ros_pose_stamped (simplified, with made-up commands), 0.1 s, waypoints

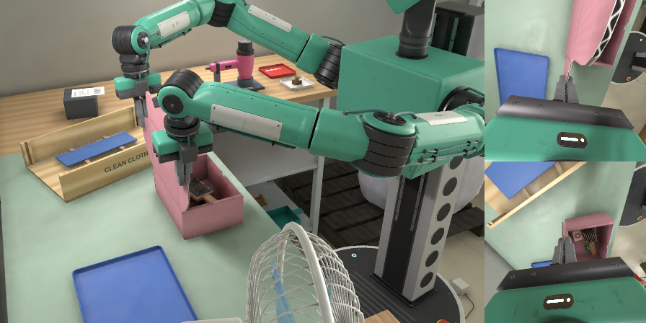R 673 -322 197, 2 17 -99, -99 13 1, 2. L 713 -23 194, -3 -17 -98, -99 14 1, 2. Base. Camera 1077 761 733, -47 -72 -50, -83 55 -1
right_pose: {position: {x: 0.6725, y: -0.3218, z: 0.1966}, orientation: {x: -0.657, y: 0.750, z: 0.057, w: 0.061}}
right_gripper: {position: 0.0020}
left_pose: {position: {x: 0.7131, y: -0.0229, z: 0.1939}, orientation: {x: 0.652, y: -0.753, z: 0.053, w: 0.069}}
left_gripper: {position: 0.0023}
base: {forward: 0.0000, left: 0.0000, turn_left: 0.000}

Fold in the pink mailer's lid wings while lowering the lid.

right_pose: {position: {x: 0.6653, y: -0.3197, z: 0.1964}, orientation: {x: -0.588, y: 0.804, z: 0.049, w: 0.071}}
right_gripper: {position: 0.0000}
left_pose: {position: {x: 0.7053, y: -0.0233, z: 0.1940}, orientation: {x: 0.712, y: -0.697, z: 0.058, w: 0.064}}
left_gripper: {position: 0.0001}
base: {forward: 0.0001, left: 0.0000, turn_left: 0.000}
